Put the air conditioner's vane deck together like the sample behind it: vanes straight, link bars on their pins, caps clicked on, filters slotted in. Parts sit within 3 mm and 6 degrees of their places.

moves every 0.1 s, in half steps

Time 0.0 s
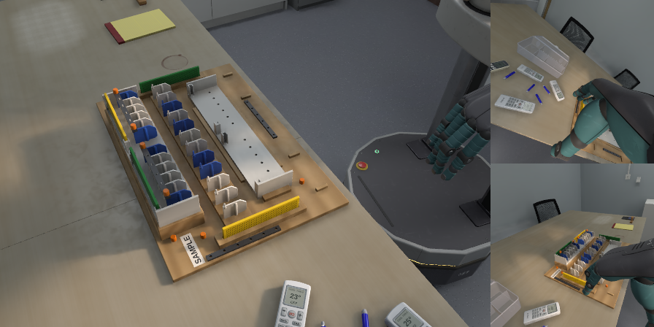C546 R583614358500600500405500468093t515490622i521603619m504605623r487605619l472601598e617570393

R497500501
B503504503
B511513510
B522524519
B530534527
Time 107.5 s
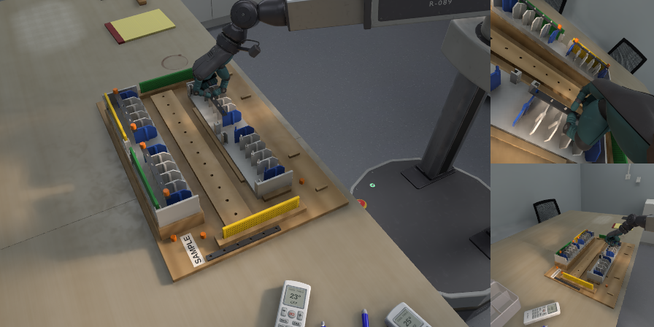C546 R476676478501600494407498462000t518537604i520557604m507532573r492529566l483530558e524623491

R498500499
hold
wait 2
Rt500503498i500497498
Rt500501499i500499499r500500499
Rt500499500i500501500r500499500l500499500
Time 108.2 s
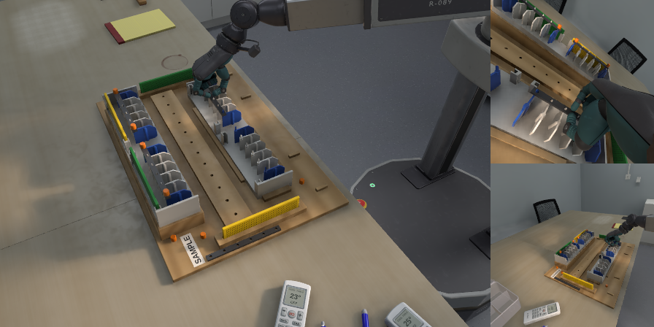C546 R476676478501600494407498462000t518537604i520557604m507532573r492529566l483530558e524623491

Rr499500500l499500500
Rt500498500r500501500l500501500
Rt500498500i500502500r500501500l501501500
Rt500497500i500504501m500500501l501500501
Rt500495500i499506501m500502507r500500503l500500505
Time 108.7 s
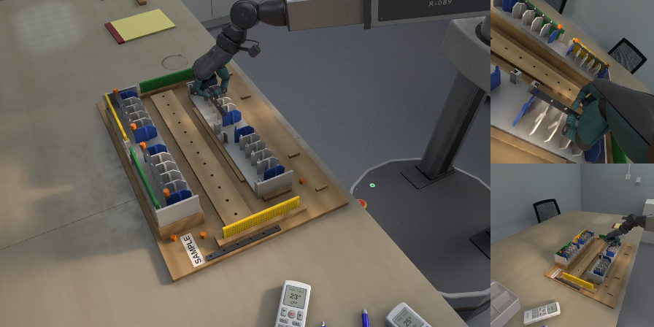C546 R476676478501600494407498462000t518534604i520560604m507532573r492529567l482531558e524623491

Rt500497500m500503509l500501505
Rm500503509r500500503l500501506
Ri499501500m500502507r500501503
Ri499500500r500501503l500501503
Rr500501503l500501502
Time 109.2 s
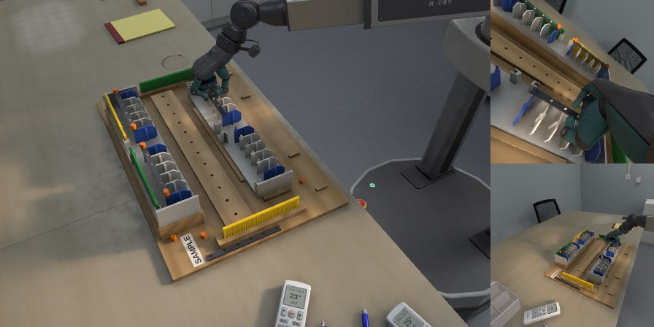C546 R476676478501600494407498462004t518531604i518565605m507536586r492530573l482532565e524623491

Rr499501503l500501502
Rr499501503l500501502
Rm500501501r500501503l500501502
R499490497
R499478497r500500502l501500503
R500476500r500500501
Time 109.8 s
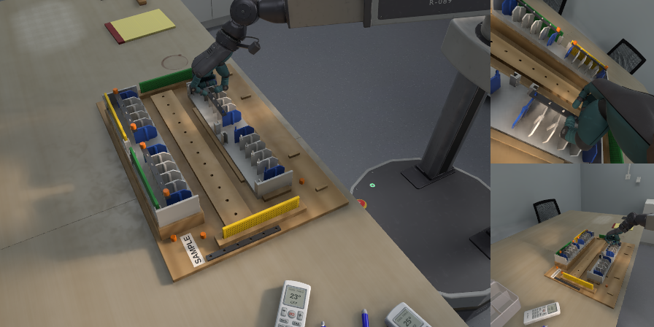C546 R476673477501600494407498462004t518531604i518565605m507536587r491531578l482533569e524621491

R500480500
hold
Rl500500501
R498500499
hold
B501500500
B509500500
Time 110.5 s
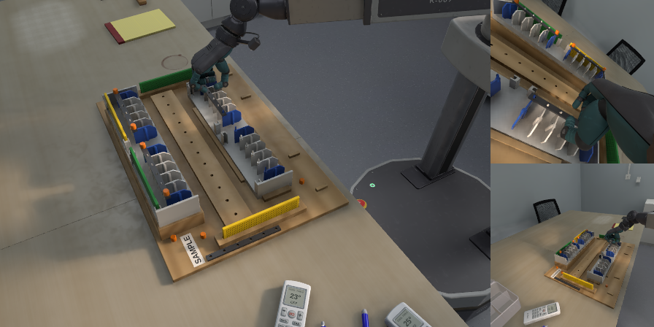C546 R476671478501600494407498462004t518531604i518565605m507536587r491532578l482533570e524619491

B523500500
B535500500
R495506496501500498500 B536500500
R500500500 B526500500
hold
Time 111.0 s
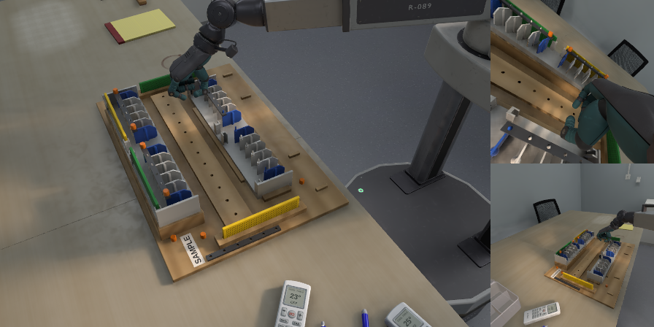C546 R463672471502600494407499462004t518531604i518565605m507536587r491532579l482533570e511619484

hold
hold
hold
hold
R502490482504502500500t500497500i500502500
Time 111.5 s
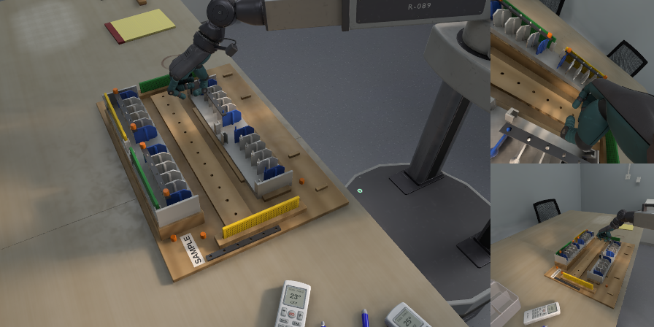C546 R463672471501600494407499462004t518531604i518565605m507536587r491532579l482533570e511619484

R510480461508506501500t500496500i500504500
R521484431513508500500
R529494404515510499500
R531498386519512501500
R532498378521514501500
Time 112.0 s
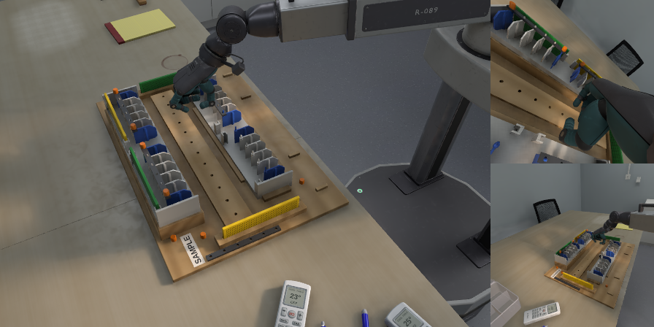C546 R469669452501600506405503470010t518527604i518569605m507537587r491532579l482533570e518615462

R533500376521514501500
R535500376519514501500
R535500376519514501500
R534500378519514501500
R533502376519512501500
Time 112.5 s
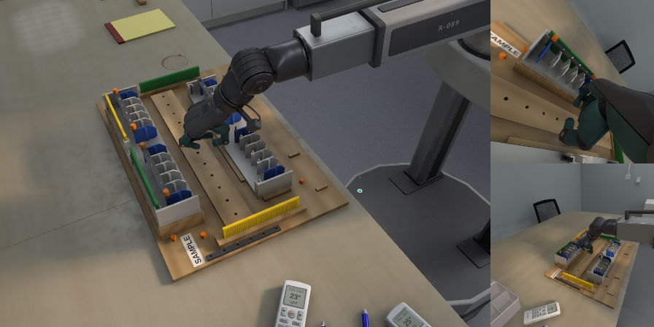C546 R478668420502597524402506483010t518527604i518569605m507537587r491532579l482533570e527615424

R532502378519512501500
R533502380519514501500
R534502378520514499500
R534502378520514499500
R531504381519514501500
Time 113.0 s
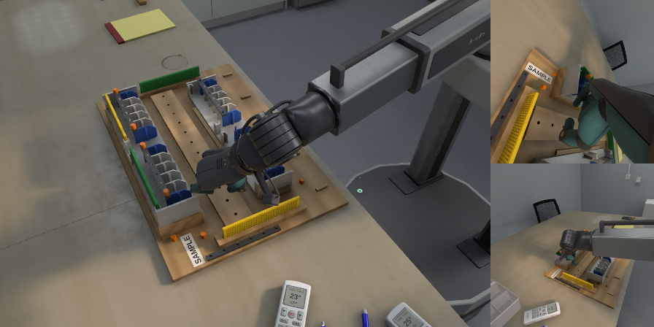C546 R487669388506591541400508497010t518527604i518569605m507537587r491532579l482533570e532617386

R529522393517512500500
R524542413515510499500
R512558449509506499500
R504564478
R500556500
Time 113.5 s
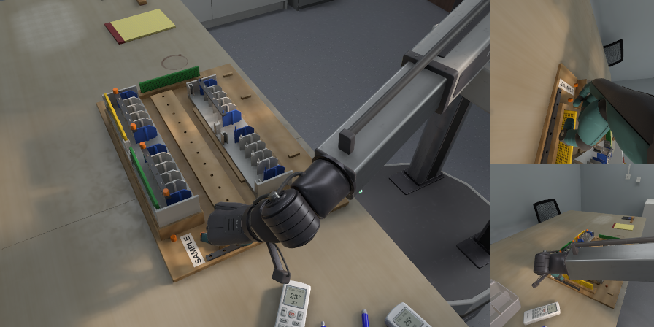C546 R493680369509586550400507506010t518527604i518569605m507537587r491532579l482533570e533628363

R499540502
R499522502
hold
hold
hold
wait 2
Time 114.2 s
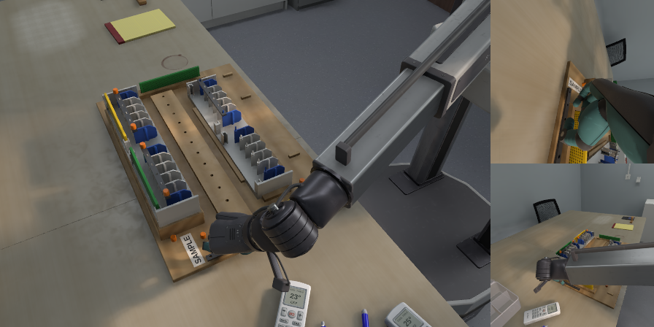C546 R493685369509586550400508505010t518527604i518569605m507537587r491532579l482533570e534633363

R497500503
hold
hold
R499498502
hold
R499500502
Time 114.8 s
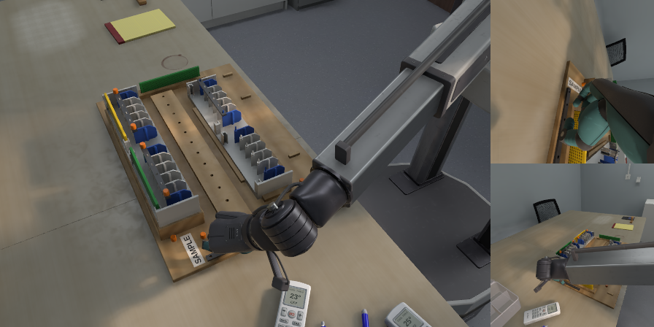C546 R493685369509586550400508505010t518527604i518569605m507537587r491532579l482533570e533633363

R501504503
R500508504
R500512504
R499512502
R499512502
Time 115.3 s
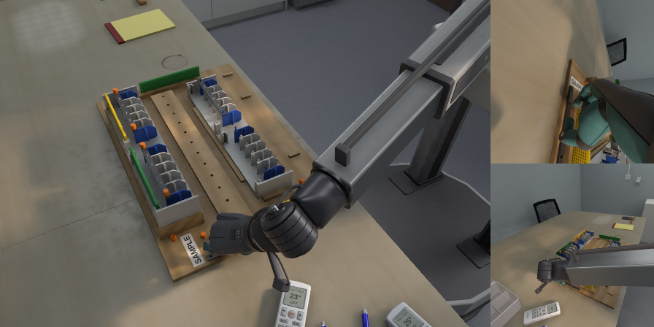C546 R493687370509586550400508505010t518527604i518569605m507537587r491532579l482533570e534635363

R499512502
hold
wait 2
R497500501
R497502501
R494504498
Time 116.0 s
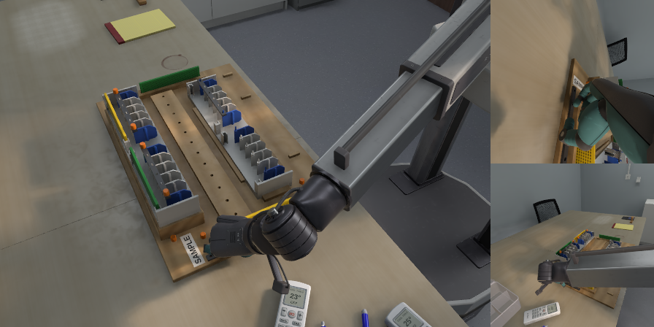C546 R493689370509586550400508505010t518527604i518568605m507537587r491532579l482533570e534636363

R485504494
R474502488i499500501
R467500486i499501501
R465502485
R465502485i499502501
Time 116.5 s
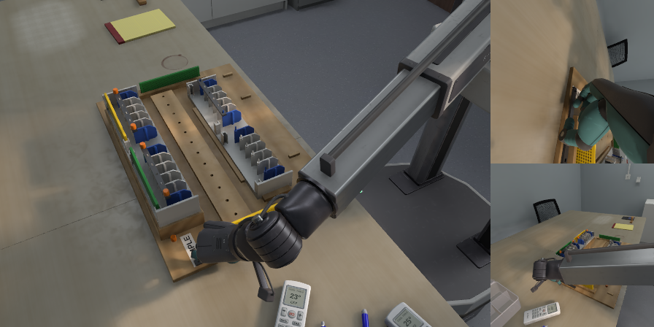C546 R486689367509586550400508505010t518527604i518567605m507537587r491532579l482533570e528637360

R467502486
R465502485
R467502486i499503501
R473502488
R480502491
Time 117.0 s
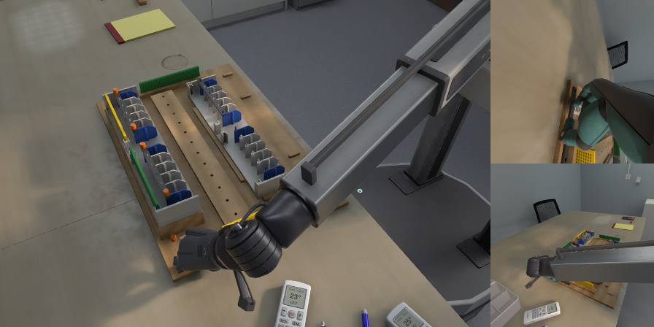C546 R478689363509586550400508505010t518527604i518568605m507537587r491532579l482533570e520637356

R489502496
hold
Ri499503501
hold
hold
R499490502
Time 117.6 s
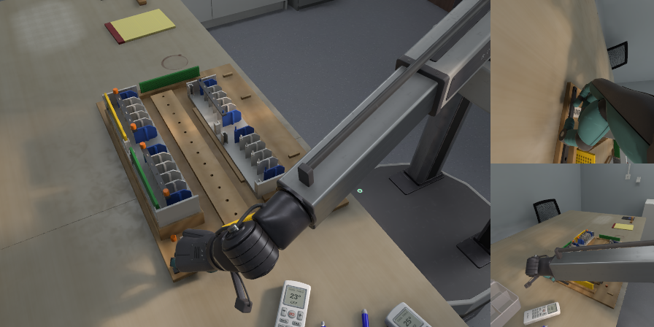C546 R477689362509586550400507505011t518527604i517569605m507537587r491532579l482533570e519637355

R499480502i499502501
R499484502i500499500
hold
Ri500498499
hold
R500498500498498499500t500501500i501498499
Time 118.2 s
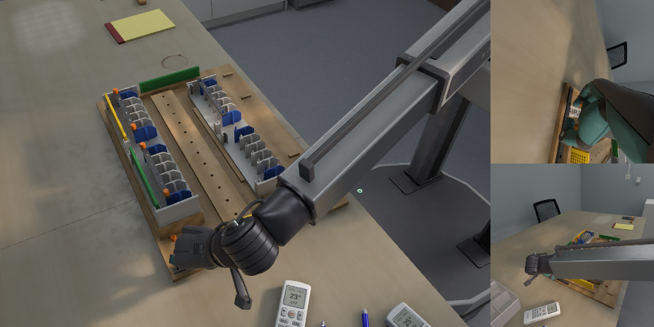C546 R477686362509586550400508505011t518527604i517569605m507537587r491532579l482533570e519635356

R500488500497486497500t500502500i500499500
R501478503494472493500t500502499i501497499m500499498r500499498l500500499
R500478504490456488500t499500500i500499500m499500500r500500499l500500501
R500484504488444485500t500501500l500500501
R502484505487438484500t500502500i500498500m500500499r500500499l501500500
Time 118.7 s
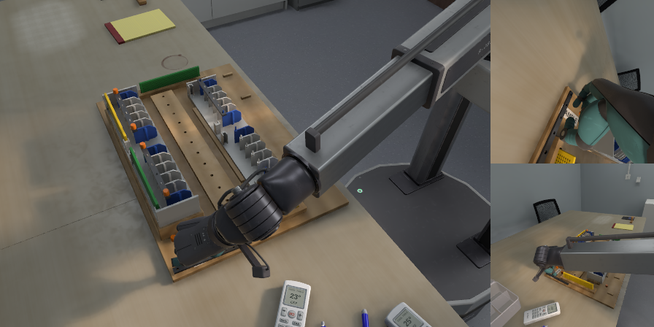C546 R478682362500589545406516469008t518529604i518567605m506536586r492532578l482532570e521628365

R502484505484436486500t500500501i500499500m500500501r499500500l500500501
R504486508484436486500t500499500m500500501r500499500
R507490509485436484500t500503499i500497499m500499499r500499498l501500499
R509494510485436484500t500501500i500499500m500501500r500500499l501500500
R511498510485436484500t500501500i500499500m500501500
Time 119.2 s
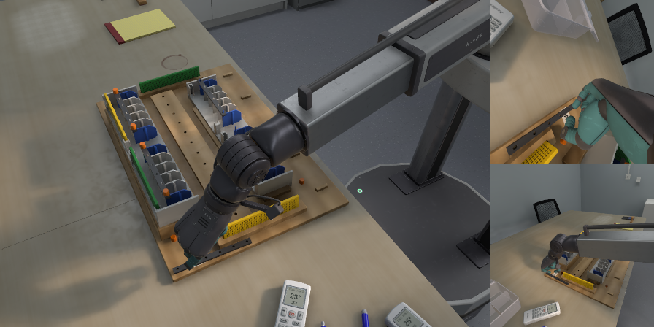C546 R479679364490595530442519421004t518531604i518564605m506536586r491531578l482532570e519623384

R510500512485438484500
R509504512485438482500m500500501
R505508508485436482500
R502512507485436484500
R500514506485436484500
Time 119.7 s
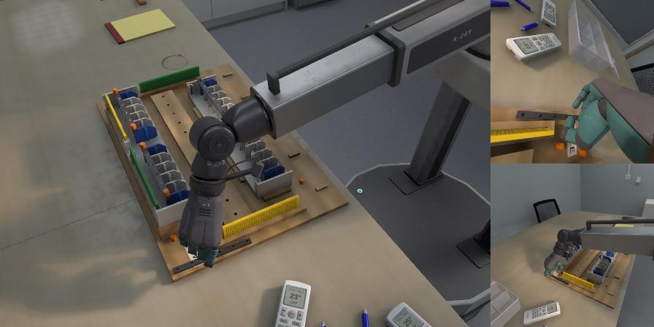C546 R481681365491599512497512401005t518531604i518564605m506536587r491531578l482532570e507624397

R500516504485436482500
R499516504487436483500
R497518503489440483500
R497524503491462488500
R499528502
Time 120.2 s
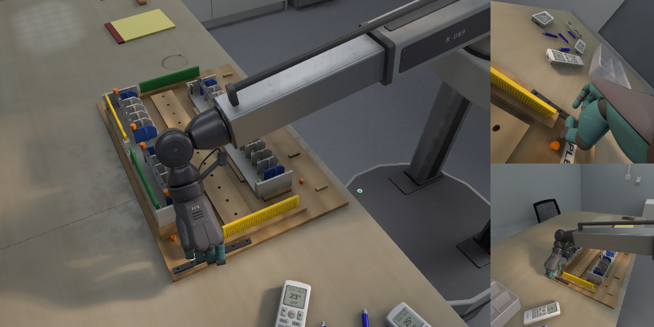C546 R481686365500600500542500409005t518531604i518564605m506536587r491531578l482532570e489631398

R499520502
hold
hold
R500500500
hold
hold
R500500500
hold
R500500500
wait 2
R500502500
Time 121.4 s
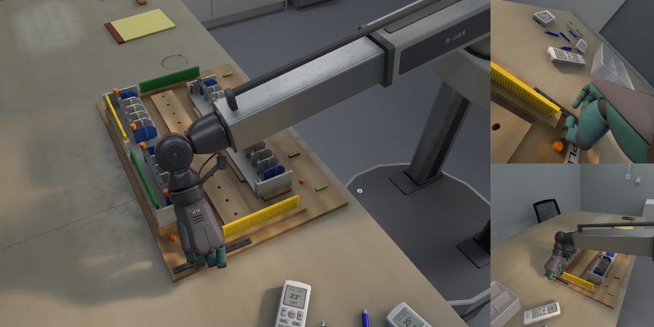C546 R481688365500600500542500409005t518531604i518564605m506536587r491531578l482532570e489634398

R500506500
R500508500
R497510501
R497510501
R499508502
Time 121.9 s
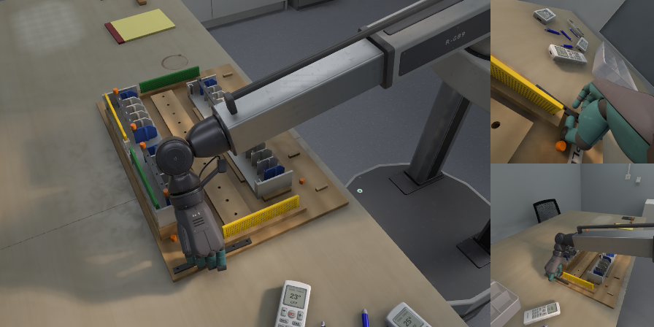C546 R481691365500600500542500409005t518531604i518564605m506536587r491531578l482532570e489636398

R500506500
R500506500
R500504500
R500500500t500500501
hold
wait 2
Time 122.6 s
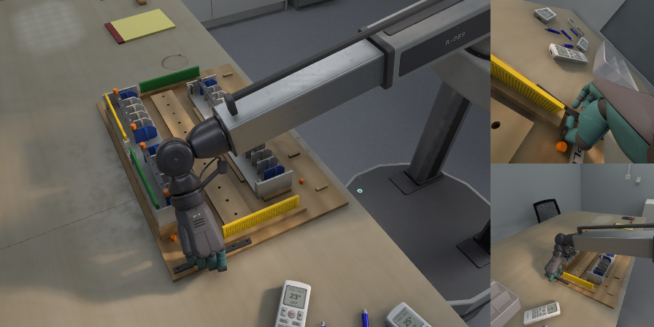C546 R482691365500600500542500409005t517531604i518564605m506536587r491531578l482532570e489636398

hold
hold
hold
hold
hold
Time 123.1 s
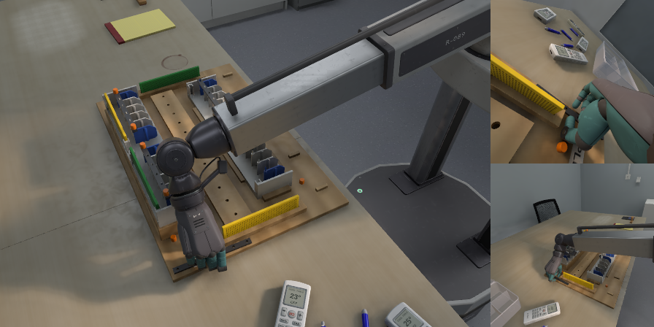C546 R482691365500600500542500409005t517531604i518564605m506536587r491531578l482532570e489636398

Rt500501500
Rt500504500i500496499
R499500502t500505500
Ri501496499
R498500499i500498500
Rt500502500i500500501
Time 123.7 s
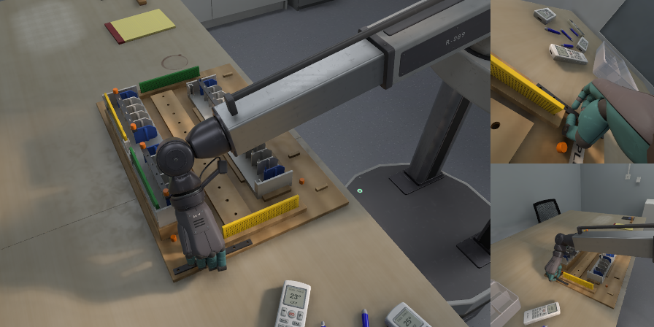C546 R482691365500600500542500409000t517536604i519561604m506536587r491531578l482532570e489636398

Rt500502500i500501500
R499500502t500499499i500499499m500500499
Rt501501498i501495498m500499497r500499497l501500498
Rm500498496r500499496l501499496
Rm500498496r500499496l502499496
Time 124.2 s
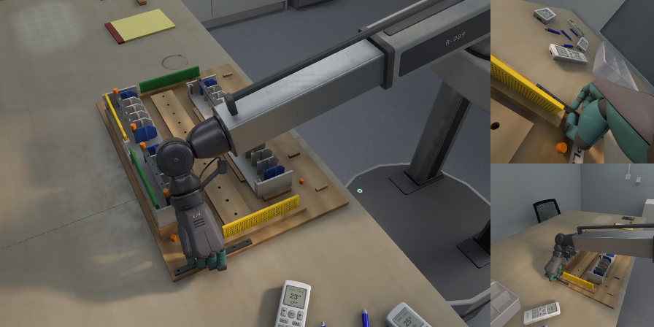C546 R482691365500600500542500409000t518536603i519559604m506535584r491531575l482531567e489636398

R499496502t500503499i501496498m500498496r500499496l502499496
R499492502t500504499m500498496r500499496l501500496
R498484499i500497499m500499496r500499496l501500496
R498476499m501499496r500499496l501500497
R500468500t500504498m501499496r500499496l501500497
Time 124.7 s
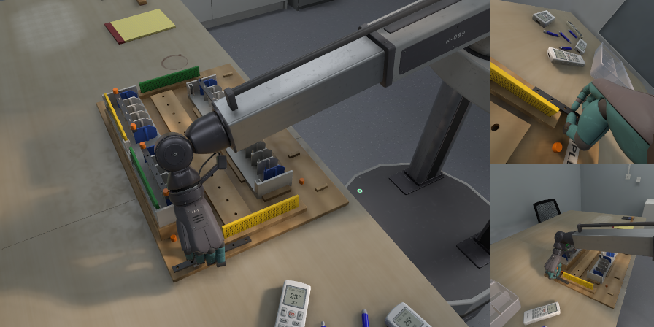C546 R481687365500600500542500409000t518537604i519558603m507533578r492529570l484531561e489633398

R499464502m500499496r500499496l500500498
R499472502i501496498m500500497r500500496
hold
Rm500500498
R498500499
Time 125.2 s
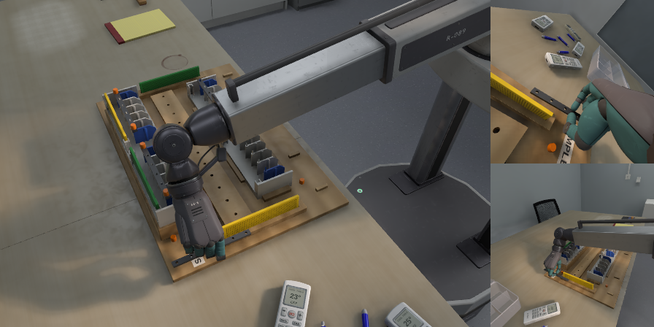C546 R481683365500600500542500409000t518537604i519558604m507532573r492529567l483531559e489629398

hold
Rt500505497r500500497
R500492500
R500472500
R502448507500504500500
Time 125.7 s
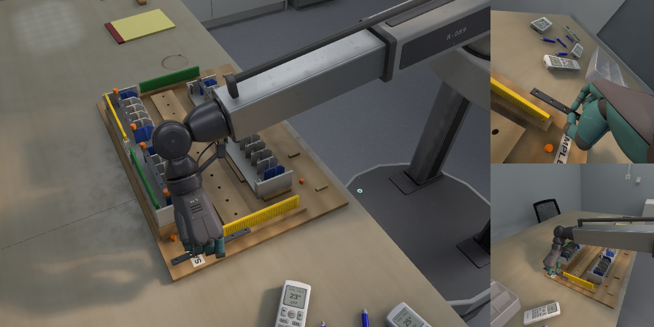C546 R481679365500600500542500409000t518537604i519558604m507532573r492529566l483531558e489626398

R507426522501514498500
R512422543499530497500
R519448569496548499500
R526474591496562499500
R529490600496568499500
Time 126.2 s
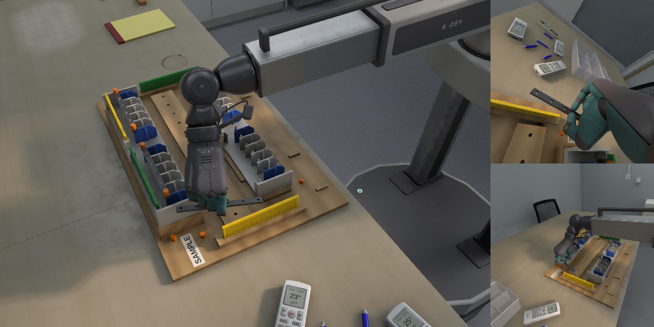C546 R487665381501600498504498400000t518537604i519558604m507532573r492529566l483531558e502614415

R529498600496570499500
R529500602496570499500
R530502603497568497500
R531500601497568497500
R530500598498568499500
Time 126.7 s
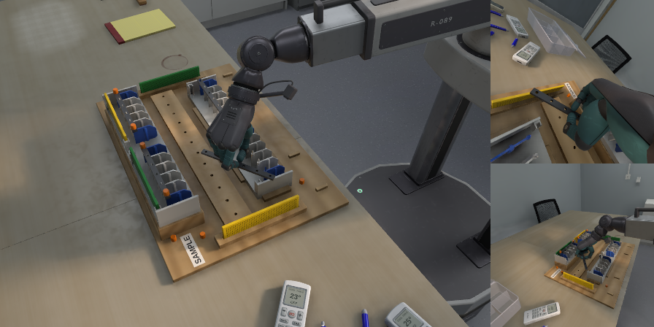C546 R495665408501600493443494418000t518537604i519558604m507532573r492529566l483531558e528614440

R528502598498568499500
R525506594499566497500
R520514580499558497500t501505497i500497499r500501498
R509518552501540498500
R501512522503518499500
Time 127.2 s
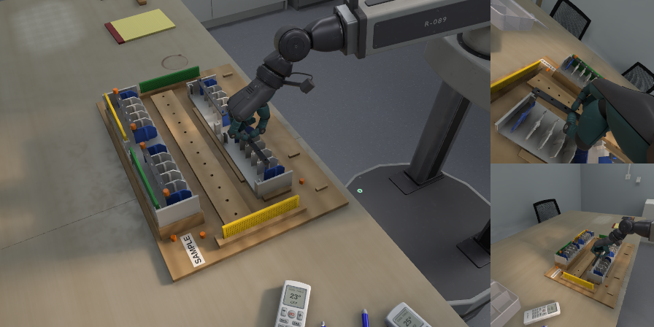C546 R500667427499600490412494454000t518538603i519558605m507532573r492529566l483531558e548615452

hold
R496502499
hold
hold
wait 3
R496502499
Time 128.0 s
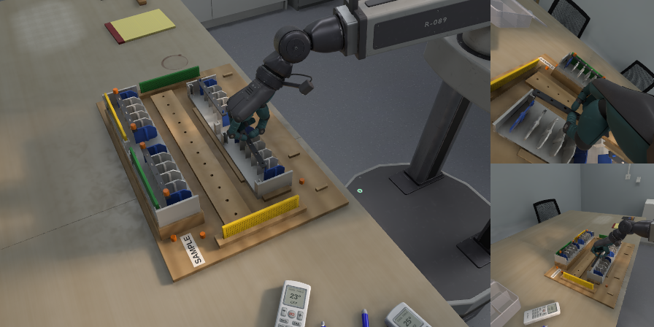C546 R500667427499600491411495454000t518538603i519558605m507532573r492529565l483531558e548616451

R497502497 B499499500
R496500492 B498497500
R496500488t500504498i501495497 B496495500
R495500483 B495494500
R496500482 B494492500
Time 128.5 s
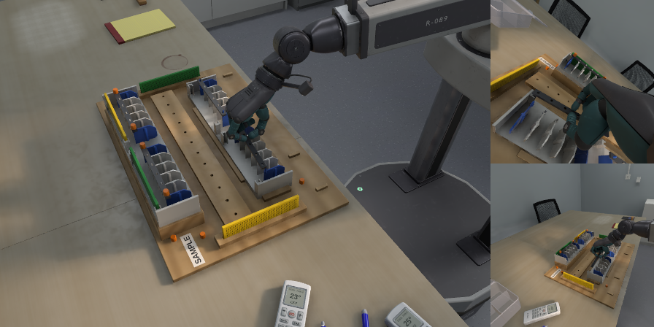C546 R500668427499600491411495454000t518538603i519558605m507532573r492529565l483531558e547616451

R495500479 B493491500
R492500476 B491490500
R493500472 B491489500
R494500470 B490488500
R492500469 B490487500
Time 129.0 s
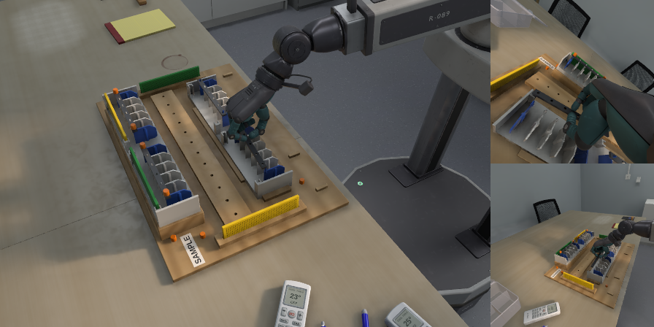C546 R500668427499600492411495454000t518538603i519558605m507532573r492529565l483531558e547616453

R493500468 B490487500
R493500468 B490488500
R492500469 B490488500
R491500471 B491488500
R493500474 B491489500
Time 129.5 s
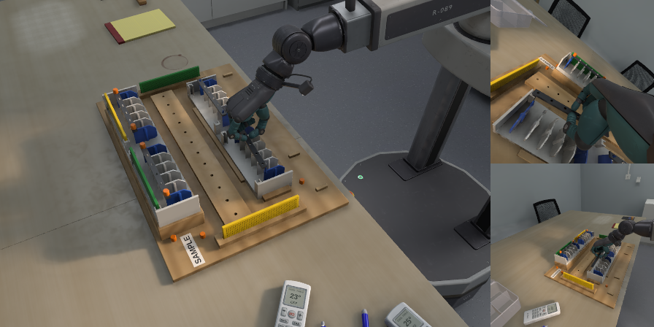C546 R500668427499600492411495454000t518538603i519558605m507532573r492529565l483531558e547616454

R493500474 B492490500
R495500479 B493492500
R494502483 B494493500
R497500486 B495495500
R497500490 B497496500
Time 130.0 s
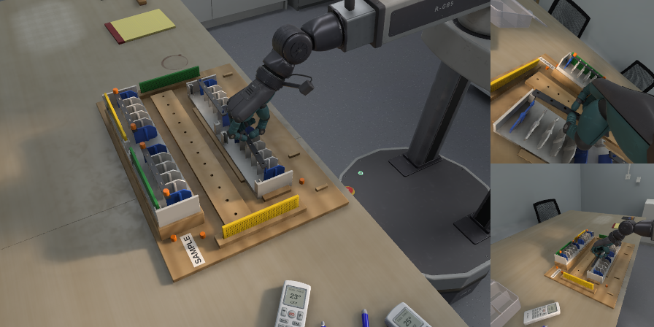C546 R500667427499600491411495454000t518538603i519558605m507532573r492529565l483531558e547616455

R498500495
hold
hold
hold
hold
R504508508498506499500
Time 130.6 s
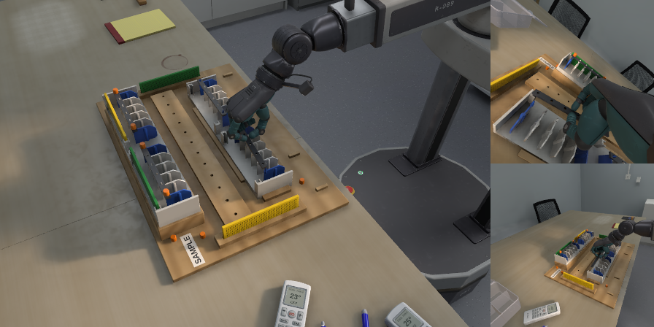C546 R500667427499600491411495454000t518538603i519558605m507532573r492529565l483531558e546616455

R508516514497512501500
R509522512497512501500
R503522503500508500500
R500514500
hold
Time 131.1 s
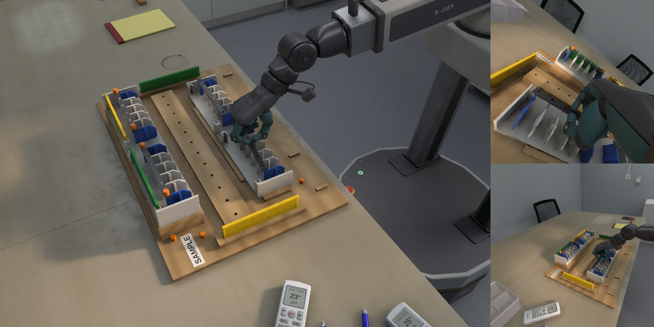C546 R501672428498600490408494461000t518538603i519558605m507532573r492529565l483531558e549620456

hold
hold
R497502501498498499500
R497502501495494496500
R497504501491490495500
R496504499491488497500
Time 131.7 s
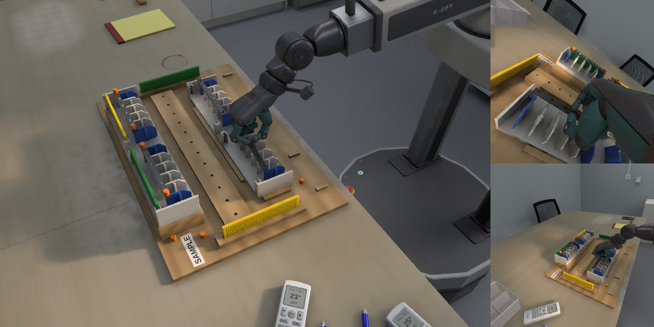C546 R501672428500599487410494457000t518538603i519558605m507532573r492529565l483531558e548620458

R498504499492492497500
R497506501
R497510501
R498512499
R500512500
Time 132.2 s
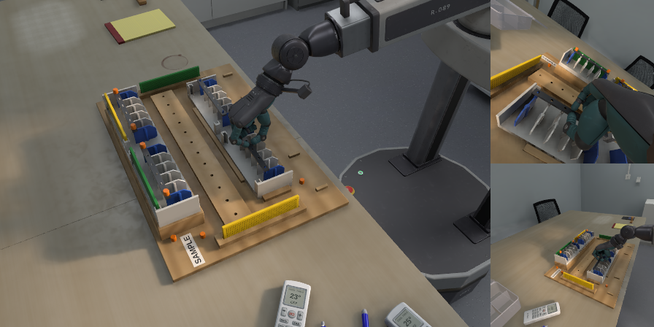C546 R501674428502599484411494455000t518538603i519558605m507532573r492529565l483531558e546622459

R500512500500498500500
R498510499
R498508499
hold
Rt500503499i501495497
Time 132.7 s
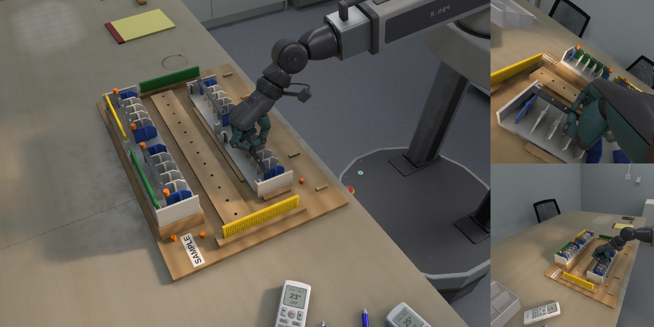C546 R501676428502599484412494454000t518538603i519558604m507532573r492529565l483531558e546624459

hold
hold
Rt500502499i501498499r500500499
Rt500500499i500501500r500500501l500500501
Rt500499500r499500500l499500500
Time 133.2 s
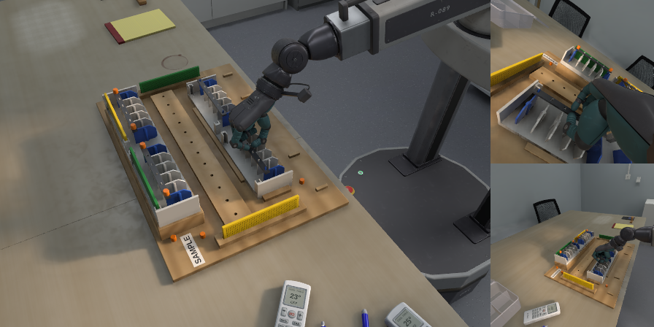C546 R501676428502599484412494454000t518537603i519558604m507532573r492529566l483531559e546624459

Rr500500499l501500500
Rt500498500i499502500r500500499l501500500
Rt500498500i499502501
Rt500494502i499505501m500501503r500500503l500500502
Rt500495501i499505501l500500506
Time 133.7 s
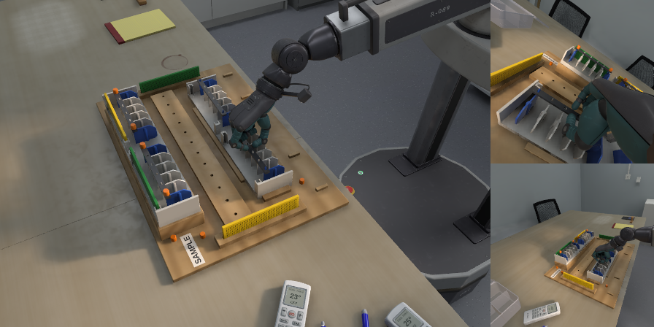C546 R501677428502599484412494454000t518534604i518561605m507533573r492529566l483530559e546624459

Rm499502510r499500503l500500504
Ri500501500r499500503l500502508
Rm500502505r499500503
Rm500501503r500501503
Rm500501503r500501503l501501504
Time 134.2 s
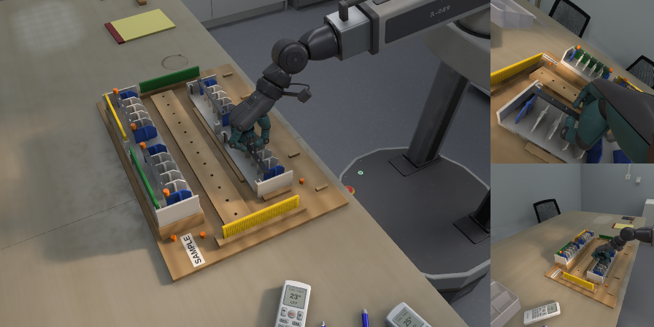C546 R501677428502599484412494454004t518531604i518565605m506535584r492530575l482532568e546624459

Rm500501503r500501503
Rm500501503r499501503l500501502
R497494501m500501502l500501502
R497480501r500500501
R500468500l501500501
R500462500
